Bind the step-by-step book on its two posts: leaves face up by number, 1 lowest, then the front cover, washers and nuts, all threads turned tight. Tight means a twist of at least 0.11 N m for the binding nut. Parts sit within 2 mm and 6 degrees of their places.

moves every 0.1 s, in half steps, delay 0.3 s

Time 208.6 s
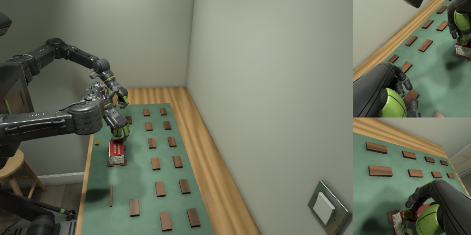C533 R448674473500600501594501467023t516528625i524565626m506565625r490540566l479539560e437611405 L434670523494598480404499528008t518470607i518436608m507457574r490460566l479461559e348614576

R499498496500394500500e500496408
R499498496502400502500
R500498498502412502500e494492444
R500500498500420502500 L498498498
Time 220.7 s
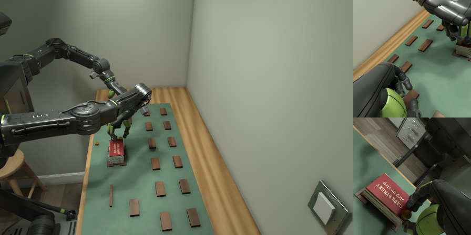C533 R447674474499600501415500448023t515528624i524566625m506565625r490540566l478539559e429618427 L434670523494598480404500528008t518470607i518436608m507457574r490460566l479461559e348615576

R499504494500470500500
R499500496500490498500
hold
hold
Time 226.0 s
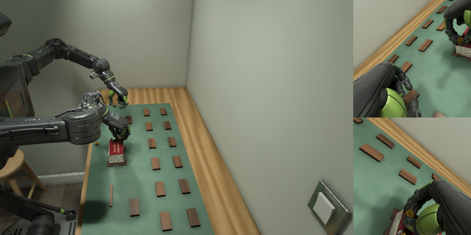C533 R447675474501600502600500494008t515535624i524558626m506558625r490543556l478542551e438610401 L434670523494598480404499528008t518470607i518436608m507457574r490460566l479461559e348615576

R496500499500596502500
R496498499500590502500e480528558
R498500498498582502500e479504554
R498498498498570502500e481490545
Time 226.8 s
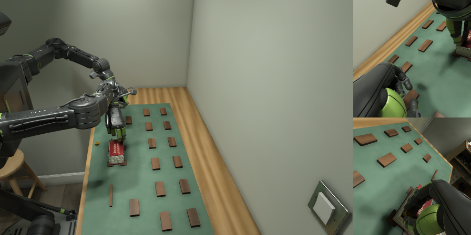C533 R447676474501600501526501403008t515535624i524558625m506558625r490543556l478542551e430615425 L434670523494598480404499528008t518470607i518436608m507457574r490460566l479461559e348614576

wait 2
Lt500501501i500499502m500500501
Lt500507509i499490511m499499510
Lt501519516i501476517m498485535
Lt499533515i503465513m499463547
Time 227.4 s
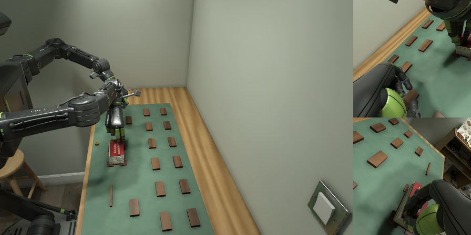C533 R448676474501600501519501402008t515535624i524558625m506558625r490543556l478542551e430615426 L434670523494598480404499528009t518470607i518436608m507457574r490460566l479461559e348615576

Lt498532507i506471504m501443537
Lt498522501i506485499m502458517
Lt498510499i504494499m501474502
Lt499505499m500488499
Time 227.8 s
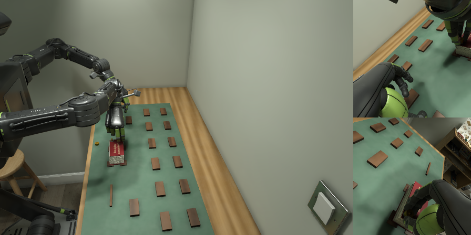C533 R448676474501600501520501402008t515535624i524558625m506558625r490543556l478542551e430615426 L434670523494598480404499528075t517501624i520400625m505422623r490460566l479461559e348615576

Li500499500
Rt502510497i498493498m500494498 Lt500496501i500506501m500505500
Rt501504499i499497499m500498499 L495500489502496502500t500489501i500512501m500512500
Rt500499500i500501500m500501500 L490504475504492501500t500488501i500514501m500512500
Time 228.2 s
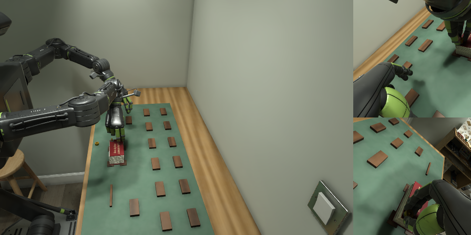C533 R448676474501600501520501402008t515535624i524558625m506558625r490543556l478542551e430615426 L434670523494598480404499528096t515512623i524394624m506394625r490460566l479461559e348615576

Rt500497500i500503500m500503500 L485506460504490499500t500488500i500512500m500512500
R496496499t500495500i500505500m500505500 L479510449506486499500t500488500i500512500m500512500
R495480497t500492500i500508499m500508499r500499502l500499501e497478507 L474514438508482500500t500487500i500511500m500512500
R497462495t500495501i500507500m500508500r500498506l501498505e498464500 L472516428510480500500t500487500i500512500m500512500
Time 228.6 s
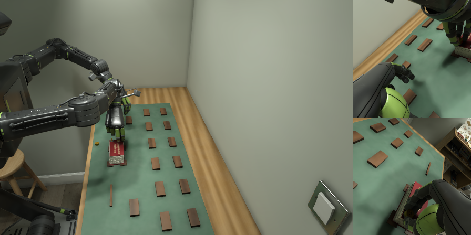C533 R448676474501600501520501402012t515533624i524560626m506560626r490543556l478542551e430615426 L433671519494598482403499523075t515499624i524409626m506408625r490460566l479461559e349615576

R498468484502492500500i500504500m500504500r500499504l500498504e506470482 L471514426510480500500t500489500i500512500m500512500
R502484471504478499500t500499500r500497504l501499506e516478462 L471514426510478500500t500490500i500510500m500511500
R506494454508464498500i500499500m500499500r500498504e526482433 L474516428510478500500t500492500m500505500
R509492439510452498500l501499504e532492405 L471516426508478500500t500497500m500503500
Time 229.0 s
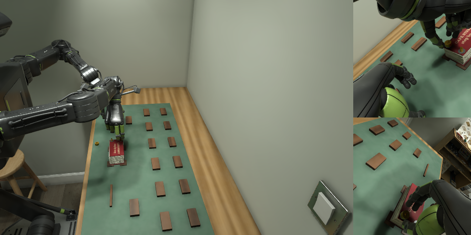C533 R447670473501600502522502402027t515527625i524568625m506569625r490541560l478540554e430609424 L427675505497599488400498509044t515484624i524424626m506424626r490460566l479461559e359616574

R509490430511444495500l500500502e529496391 L471514426508478500500t500501500i500501500
R509490428511442495500r500500502l500500501e519486383 L472516428510480500500t500497499i500503499m500503499r500500499l500500499
R508488426511440495500r500501501 L474516438508482500500t500498500i500501500m500501500r500499500l500500501
R509490428511440495500r500501501 L481516451508484498500r500499500l500500501
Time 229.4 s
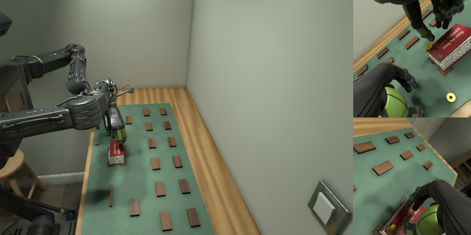C533 R450669461502600509554507416026t515526624i524567625m506568625r490539564l479539559e437607404 L421679490499600495400498492032t515478625i524430626m506430626r490460566l479461559e380619564

R509490428511440495500r500501501 L487518468506490499500i500499500m500499500r500500501
R509490428509442496500 L493518485
R509490430509442496500e458500356 L495512495
R509490430511442495500e441504362
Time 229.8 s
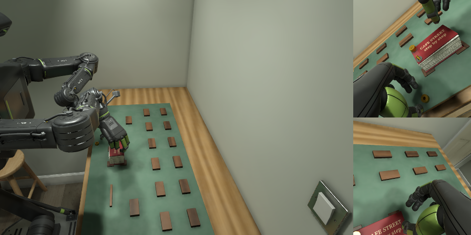C533 R452667445500598519586510450026t515526624i524567625m506568625r490540566l479539559e436604375 L417683479500600501402500481029t515476624i524431625m506431625r490459566l479461560e397625550

R511490430511442495500
R511492430512440497500
R511492430512440497500
R511490430511442495500
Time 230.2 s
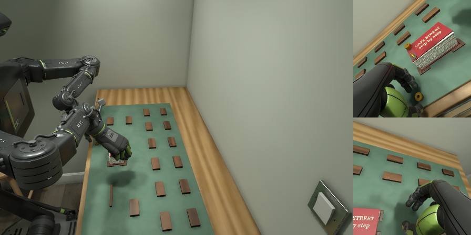C533 R455665430494597525599508493026t515526624i524567625m506568625r490540566l479539559e424605345 L417684479500600501402500481030t515476625i524431625m506431625r490460567l479461560e398626549

R512490436511444493500
R510490443511448493500
R508492453509458496500
R507492466505468497500
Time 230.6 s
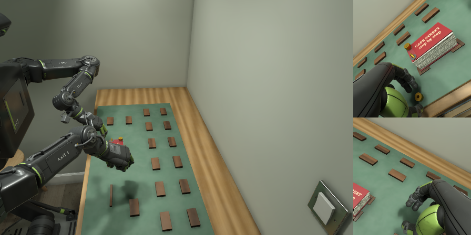C533 R457663415485595528593504536026t515526624i524567625m506568625r490540566l479539559e406610325 L417684478500600501402500481030t515476625i524431625m506431625r490460567l479461560e397626549

R502494483503480497500
hold
R496498501
hold
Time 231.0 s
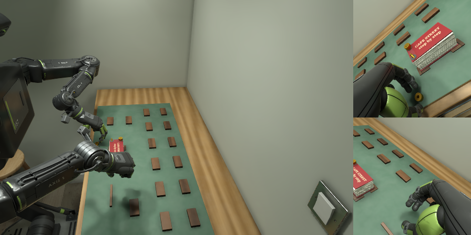C533 R459662407481594529582499558026t515526624i524567625m506568625r490540566l479539559e399613321 L417684478500600501402500481030t515476625i524431625m506431625r490460567l479461560e397626549

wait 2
R498498502
R497498505
R497498505
hold
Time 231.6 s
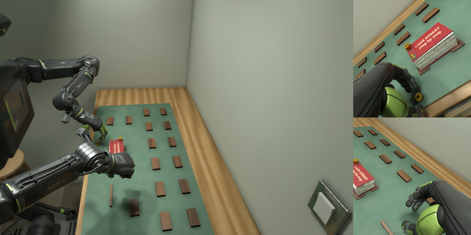C533 R458662406481594529581499558026t515526624i524567625m506568625r490540566l479539559e399613321 L417684478500600501402500481030t515476625i524431625m506431625r490460567l479461560e397626549

hold
L503508503e498498502
L507518505e498502500
L505520505
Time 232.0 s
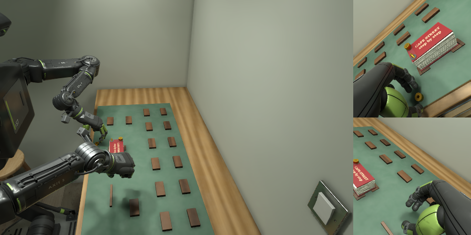C533 R458662407481594529581499558026t515526624i524567625m506568625r490540566l479539559e400613321 L417684478500600501402500481030t515476625i524431625m506431625r490460567l479461560e397626549

L498516502
hold
L498502500
hold
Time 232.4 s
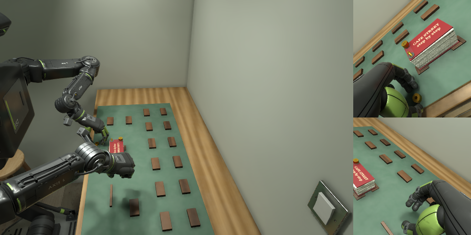C533 R458662407480594529581499558026t515526624i524567625m506568625r490540566l479539559e400612321 L418688479500600501402500481030t515476625i524431625m506431625r490460567l479461560e397627549

hold
Lt500494500i500504500m500504500
hold
Lt500495500i500504500m500504500
Lt500495500i500504500m500504500
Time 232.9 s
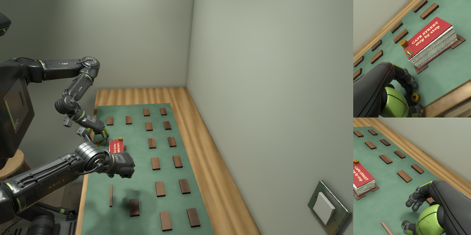C533 R458662407481594529581499558026t515526624i524567625m506568625r490540566l479539559e400612321 L418689479500600501402500481030t515476625i524431625m506431625r490460567l479461560e397628549

Li500504500m500504500
Lt499495500i500504500m500505500
Lt499495500i500504500m500505500
Lt500494499i500505500m500505500
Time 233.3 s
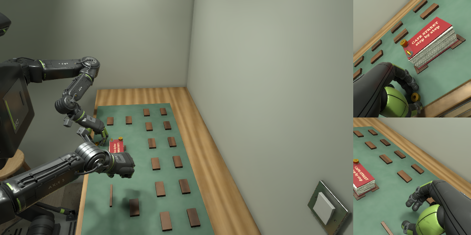C533 R458662407481594529581499558026t515526624i524567625m506568625r490540566l479539559e400612321 L418689479500600501402500481016t516468625i524437625m506437625r490460567l479461560e397628549

Lt500497499i500501500m500501500
Lt501492497i499502499m500502498r500500498l500500499
Lt501487496i498505498m500504498r500500497l500500497
Lt501485495i498507497m500506497r500500497l501500497
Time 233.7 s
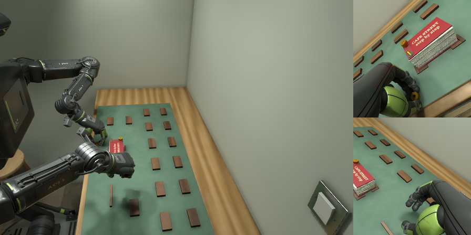C533 R458662407481594529581499558026t515526624i524567625m506568625r490540566l479539559e400612321 L418689479500600501402500481011t515466625i524440626m506441626r490460567l479461560e397627549

Lr500500497
Li499508497m500507497r500500497l501499497
Lr500500497
L498492500r500500497l500500498
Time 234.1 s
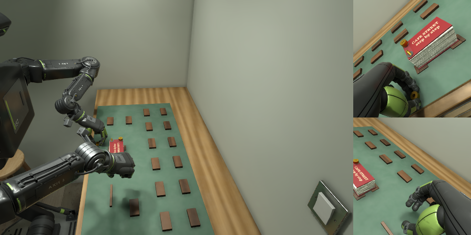C533 R458662407481594529581499558026t515526624i524567625m506568625r490540566l479539559e400612321 L418689479500600501402500481009t516464624i523440625m506441625r490460564l479461557e397628549

L498484500r500500497l500500498
L498478502
L500474502t500487496r500499497l500499498
L511464495498506500500
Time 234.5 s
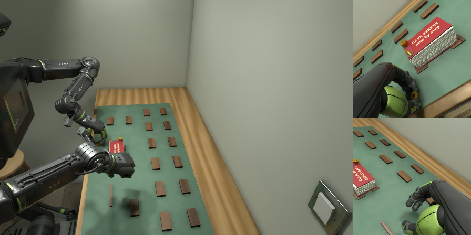C533 R458662407481594529581499558026t515526624i524567625m506568625r490540566l479539559e400612321 L418688479500600501402500481009t516464624i524440625m506441625r490460560l479460554e397627549

L528454490498512500500
L549450483500520500500r499499499l500499499
L562452476500526500500e506454499
L558456477500526500500
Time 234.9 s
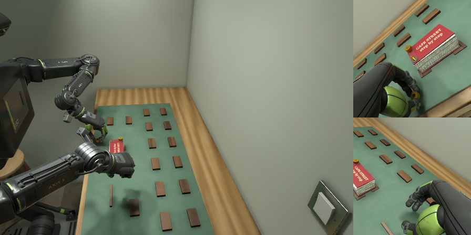C533 R458662407481594529581499558026t515526624i524567625m506568625r490540566l479539559e400612321 L420681478499600500401500484009t516464624i524440625m506441625r490459557l479459552e397622550

L549464483500522500500r500498499
L532486489500514498500
L515506495500506498500
L504510501
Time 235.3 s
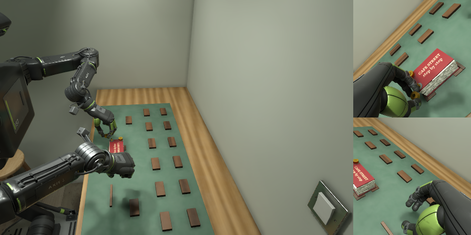C533 R458662407481594529581499558026t515526624i524567625m506568625r490540566l479539559e400612321 L434671473499600501400499504009t516464624i524440625m506441625r490458556l478458551e398614549

L500502502
hold
hold
L496500501
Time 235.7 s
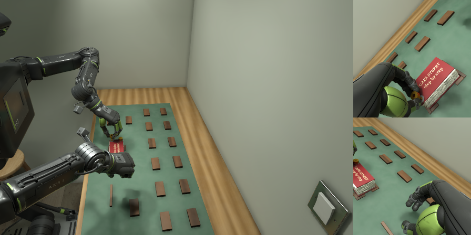C533 R458662407481594529581499558026t515526624i524567625m506568625r490540566l479539559e400612321 L437672472499600501400499506009t516464624i524440625m506441625r490457556l478458551e399615549

L494502501
L494506501
L496508501
hold
hold
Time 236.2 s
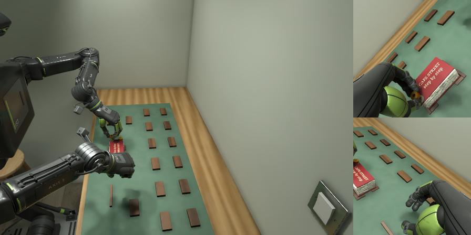C533 R458662407481594529581499558026t515526624i524567625m506568625r490540566l479539559e400612321 L437673472500600501400500506009t516464624i524440625m506441625r490457556l478458551e399615549

hold
L497506503
L497510503498504500500
L498508502498518500500
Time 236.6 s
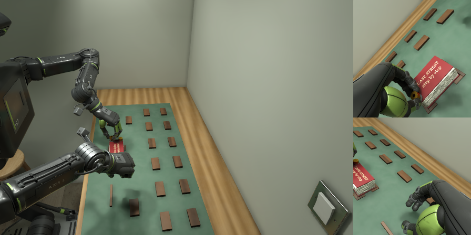C533 R458662407481594529581499558026t515526624i524567625m506568625r490540566l479539559e400612321 L436674472499600501400499506009t516464624i524440625m506441625r490457556l478458551e399616549

L498502502500536500500
L497498503500554500500e470488533
L498500502500568500500
L498500502500574500500e469476525
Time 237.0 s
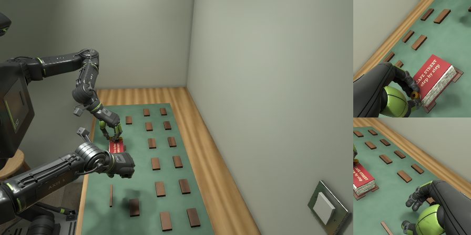C533 R458662407481594529581499558026t515526624i524567625m506568625r490540566l479539559e400612321 L436676472499600500401499516008t516464624i524440625m506441625r490457556l478458551e396617552

Re503500503 L497500503498574500500t499487495i499506498
L497498503498570500500
L498498502500568500500
L500500502500566498500
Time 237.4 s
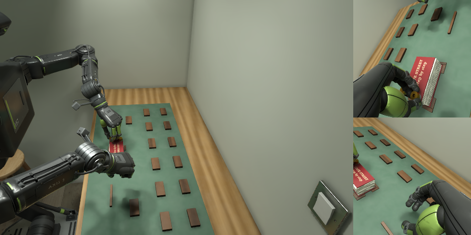C533 R458663407480594529581499558026t515526624i524567625m506568625r490540566l479539559e400612321 L436676472499600501422498562008t516464624i524440625m506441625r490457556l478458551e390612557

L498498500498568498500t498489497m500505498e515510486
L498498500500572500500t498487496m500506498
L498500500500576500500
R498502500498500500500 L498500500500584500500
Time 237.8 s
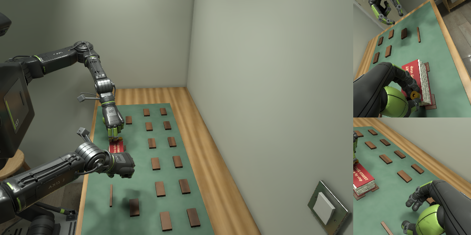C533 R458662407480594529581499558026t515526624i524567625m506568625r490540566l479539559e400611321 L437676472499600501462499592008t516464624i524440625m506441625r490457556l478458551e391612557

R498498500 L500498500500592500500
L500498500500594500500e550516440
L500500500500594500500
L498498500500596500500e551502423
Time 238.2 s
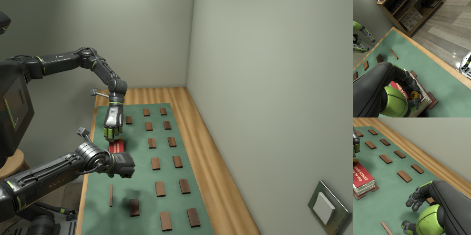C533 R458663407480594528581499558026t515526624i524567625m506568625r490540566l479539559e400611321 L437676472499600501521499598008t515464624i524440625m506441625r490457556l478458551e399619549

L498498500500596498500
L500500500500594498500
L498500500502594498500e536492422
L498498498502596498500e527480428
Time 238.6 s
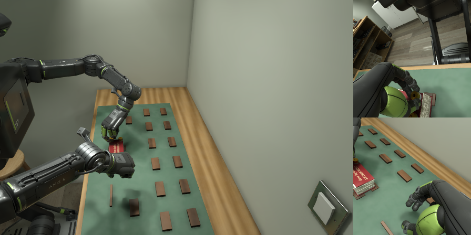C533 R459662407481594528581499558026t515526624i524567625m506568625r490540566l479539559e400612321 L437676472499600500580501560008t515464624i524440625m506441625r490457556l478458551e409620533

Re502498502 L498498498502594498500e522468434
L500500500502588498500
L498498500502578498500e511472457
L498498500502562498500e507464466
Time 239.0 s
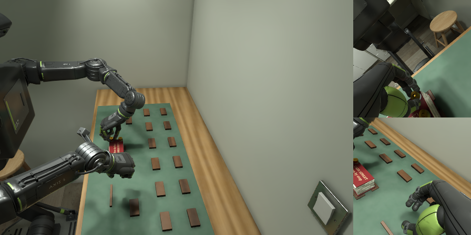C533 R459662407480594528581499558026t515526624i524567625m506568625r490540566l479539559e400612321 L438676471499600499599501484008t515464624i524440625m506441625r490457556l478458551e415616519

L498498502502544500500
L498498502500524500500
hold
Lt501487496m499506497
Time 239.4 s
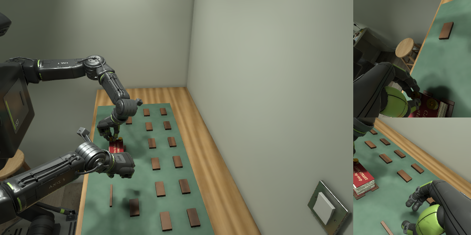C533 R458662407480594528581499558026t515526624i524567625m506568625r490540566l479539559e400612321 L438676471499600500582501443008t515464624i524440625m506441625r490457556l478458551e416610512

hold
Lt500492498i499504499m500504498
Lt500497500i500501500m501501500
Lt500501500i500499500m501499500
Lt500503500i500497500m500497500
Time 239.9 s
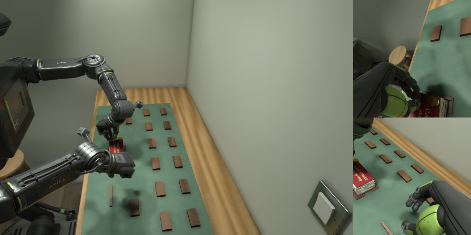C533 R458662407480594528581499558026t515526624i524567625m506568625r490540566l479539559e400612321 L438676471499600500578501437010t515465625i525440625m506441625r490457556l478458551e416610512

Lt500505500i500495500m500495500
Lt500507499i500494500m500494500r500502504l501502502
Lt500505499i499497500m500496500l501503503
Lt500502500i499500500m500499500r500502507l500502505
L497498503500498500500r500500504
L497492503500480500500r500500504l500500503
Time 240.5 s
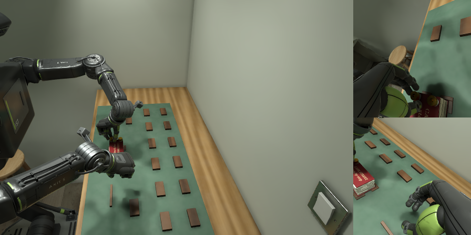C533 R459662407480594528581499558026t515526624i524567625m506568625r490540566l479539559e400612321 L438676471499600500578501437021t515471624i525434625m506435625r490458558l479460552e416610512

L495488505500460500500e495496515
L495490505500442500500r500500502l501500502e495500522
L497494503500424500500r500500502e492506530
L496498501500410500500l500500502
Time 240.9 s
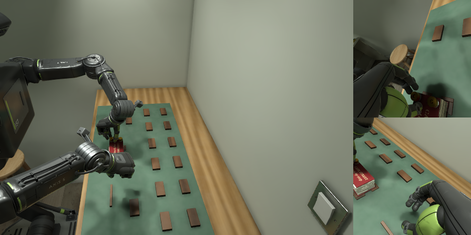C533 R458662407480594528581499558026t515526624i524567625m506568625r490540566l479539559e400612321 L437675471499600500584501446022t515472625i524435625m506435625r490459563l478461557e416610514

L498498502500402500500r500501501l500500501
L498498502500398500500e474502569
L497500503500398500500
L497498503500398498500e462496578
